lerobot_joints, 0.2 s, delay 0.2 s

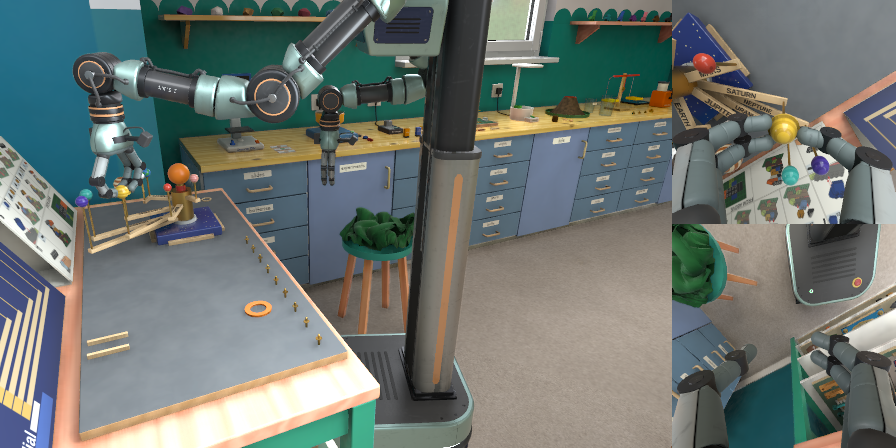R joints -46 4 130 1 -84 -80, 174 -255 46, 0 -3 -100, 13 99 -3, 60, tips 0 -39 146, 12 38 146, -12 38 146. L joints 39 -2 63 -1 -101 -106, 613 222 159, 1 0 -100, 28 96 0, 23, tips 0 21 129, 12 -20 130, -12 -18 130. Torso joints 798. Base. Camera 231 1138 477, -5 -92 -39, -100 5 1
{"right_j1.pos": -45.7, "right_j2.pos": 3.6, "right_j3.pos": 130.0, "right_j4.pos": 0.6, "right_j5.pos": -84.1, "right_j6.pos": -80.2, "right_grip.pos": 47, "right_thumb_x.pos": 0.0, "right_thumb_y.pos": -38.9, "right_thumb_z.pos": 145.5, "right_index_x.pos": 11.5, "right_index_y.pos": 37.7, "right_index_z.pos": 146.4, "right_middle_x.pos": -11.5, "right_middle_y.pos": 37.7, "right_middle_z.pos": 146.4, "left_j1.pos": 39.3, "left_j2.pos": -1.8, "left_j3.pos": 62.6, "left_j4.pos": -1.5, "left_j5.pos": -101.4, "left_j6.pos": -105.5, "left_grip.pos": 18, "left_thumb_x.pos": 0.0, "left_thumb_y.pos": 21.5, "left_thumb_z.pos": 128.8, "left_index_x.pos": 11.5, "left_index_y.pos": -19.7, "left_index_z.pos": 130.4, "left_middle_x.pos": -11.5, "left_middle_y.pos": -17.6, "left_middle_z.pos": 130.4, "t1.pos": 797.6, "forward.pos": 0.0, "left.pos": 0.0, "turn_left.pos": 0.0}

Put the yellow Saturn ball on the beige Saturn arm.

{"right_j1.pos": -45.6, "right_j2.pos": 3.5, "right_j3.pos": 130.0, "right_j4.pos": 0.5, "right_j5.pos": -84.3, "right_j6.pos": -80.2, "right_grip.pos": 47, "right_thumb_x.pos": 0.0, "right_thumb_y.pos": -38.7, "right_thumb_z.pos": 145.6, "right_index_x.pos": 11.5, "right_index_y.pos": 38.3, "right_index_z.pos": 146.5, "right_middle_x.pos": -11.5, "right_middle_y.pos": 38.3, "right_middle_z.pos": 146.5, "left_j1.pos": 38.8, "left_j2.pos": -1.7, "left_j3.pos": 60.8, "left_j4.pos": -1.4, "left_j5.pos": -99.4, "left_j6.pos": -105.5, "left_grip.pos": 7, "left_thumb_x.pos": 0.0, "left_thumb_y.pos": 18.2, "left_thumb_z.pos": 128.2, "left_index_x.pos": 11.5, "left_index_y.pos": -17.3, "left_index_z.pos": 130.2, "left_middle_x.pos": -11.5, "left_middle_y.pos": -15.2, "left_middle_z.pos": 129.6, "t1.pos": 797.3, "forward.pos": 0.1, "left.pos": 0.0, "turn_left.pos": 0.0}
